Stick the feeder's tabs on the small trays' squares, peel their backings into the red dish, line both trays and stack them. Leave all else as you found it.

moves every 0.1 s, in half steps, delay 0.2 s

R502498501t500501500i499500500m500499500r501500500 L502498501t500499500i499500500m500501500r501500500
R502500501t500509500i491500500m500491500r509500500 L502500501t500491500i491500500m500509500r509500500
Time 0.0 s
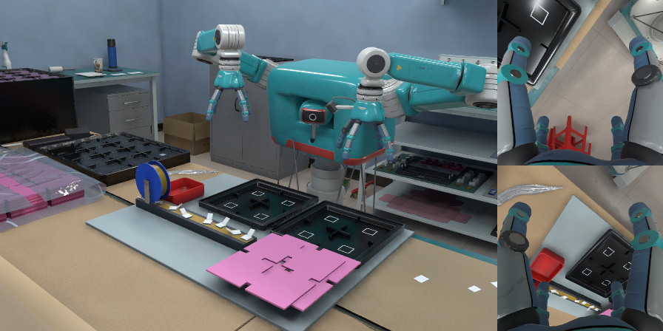C518 R487561573500600500567500426126t500427623i572500623m500572623r428500623e466520641 L572571520499600500432500574126t500573623i573500623m500427623r427500623e644531523

R501504502t500512500i488500500m500488500r512500500 L501502502t500488500i488500500m500512500r512500500
Rt500511500i489500500m500489500r511500500 L501502502t500489500i489500500m500511500r511500500
Rt500508499i490500499m500490499r510500499 Lt500492500i489500500m500511500r511500500
R502498501t500506500i490500500m500490500r510500500 Lt500494500i489500500m500511500r511500500
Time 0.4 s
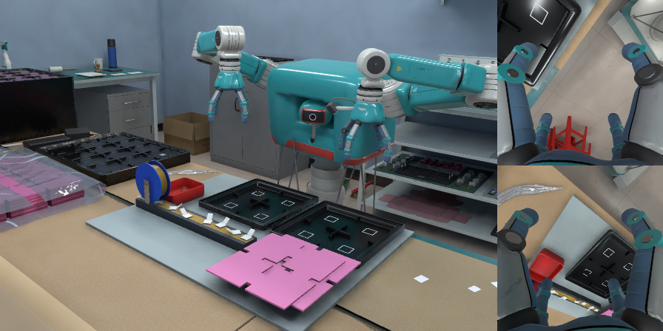C518 R487562573500600500567500426112t500437624i563500624m500563624r437500624e466520641 L572572521499600500432500574112t500563623i563500624m500437624r437500624e644531523

Rt500505500i489500500m500489500r511500500 Lt500495500i489500500m500511500r511500500
Rt500506500i488500500m500488500r512500500 L499498502t500495500i489500500m500511500r511500500
Rt500507500i489500500m500489500r511500500 Lt500494500i489500500m500511500r511500500
R502496501t500508500i489500500m500489500r511500500 Lt500492500i489500500m500511500r511500500
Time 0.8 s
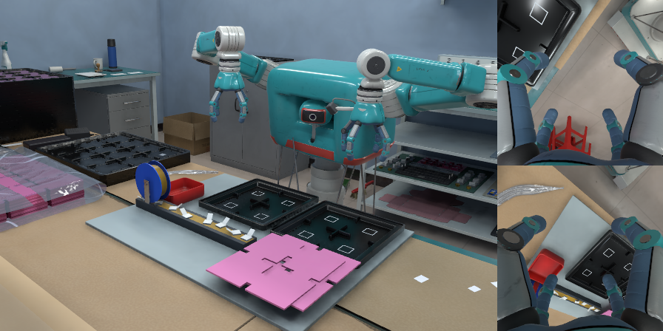C518 R487562573500600500567500426093t500445623i551500623m500551623r449500623e466520641 L572572521499600500432500574093t500555624i551500623m500449623r449500623e644531523

R501494502t500508500i488500500m500488500r512500500 Lt500492500i488500500m500511500r512500500
R503494503t500508500i488500500m500488500r512500500 Lt500491500i488500500m500512500r512500500
Rt500508500i488500500m500488500r512500500 Lt500492500i488500500m500512500r512500500
R502496501t500512500i488500500m500488500r512500500 Lt500489500i488500500m500512500r512500500
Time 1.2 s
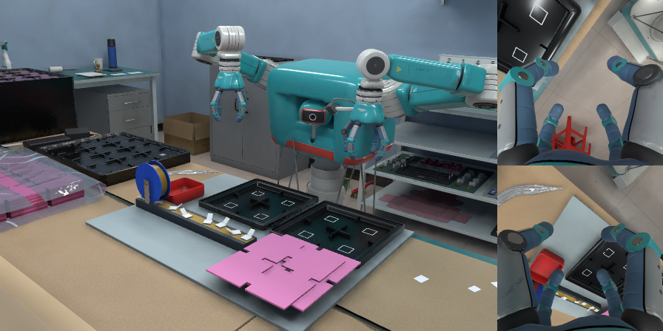C518 R487561573500600500567500426071t500454623i538500624m500538624r462500624e466520641 L572572521499600500432500574072t500547624i538500624m500461624r462500624e644531523

Rt500512500i494500500m500494500r506500500 L502498501t500488500i494500500m500506500r506500500
Rt500512500i495500500m500495500r505500500 Lt500487500i495500500m500505500r505500500
Rt500504499i493500498m500493498r507500498 Lt500495499i497500499m500503499r503500499 B500500501
Rt500512495i479500491m500479491r521500491 Lt500491496i485500494m500516494r515500494 B502500508
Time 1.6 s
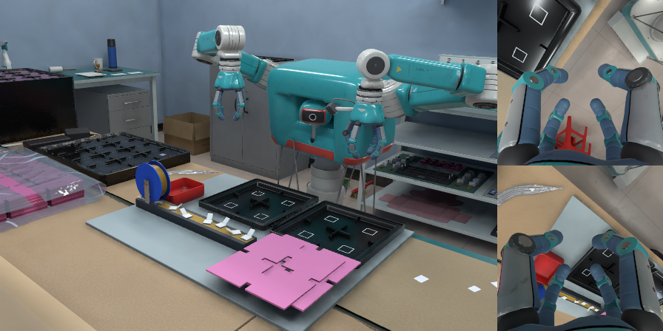C518 R488561573500600500567500426047t500467623i527500624m500527624r473500624e466520641 L572572521499600500432500574048t500534624i527500624m500473624r473500624e644531523

Rt500503499i497500499m500497499r503500499 Lt500495500i499500500m500501500r501500500 B506500520
Rt500511497i489500495m500489495r511500495 Lt500492498i491500497m500509497r509500497 B510501535
R502498499t500498503i511500504m500511504r489500504 L504498499t500487496i485500493m500515493r515500493 B514502547
Rt500499502i509500503m500509503r491500503 L502498499t500499500i501500500m500499500r499500500 B517504554
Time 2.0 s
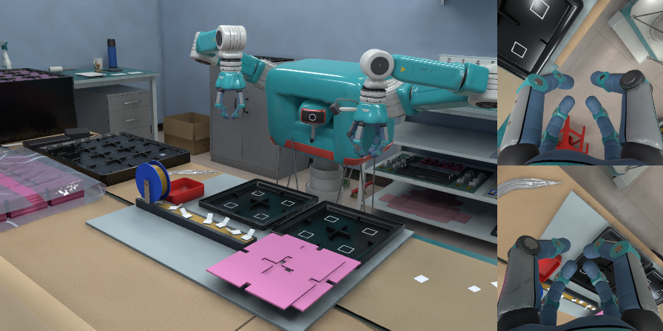C518 R489561569500600500570500428026t500476621i515500620m500515620r485500620e465520638 L576572520499600500430500571031t500525622i520500621m500480621r480500621e646531524

Lt500504502i509500503m500491503r491500503 B519505559
R502498501 B521507560
Lt500504502 B522510556
B522512553
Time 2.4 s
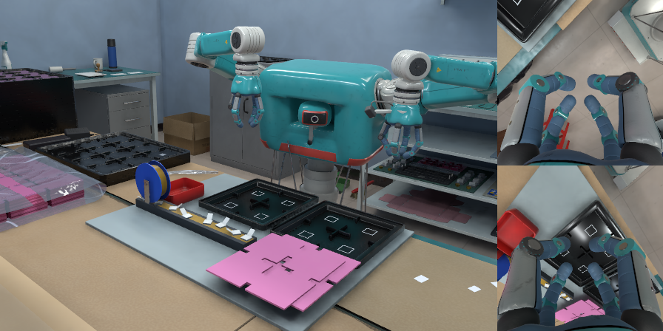C518 R502561548500600500583500444034t500476623i524500623m500524623r476500623e464520613 L597572518499600500417500555027t500522622i519500621m500481621r481500621e663531536

B521515549
B520517544
B519519536
B517521527
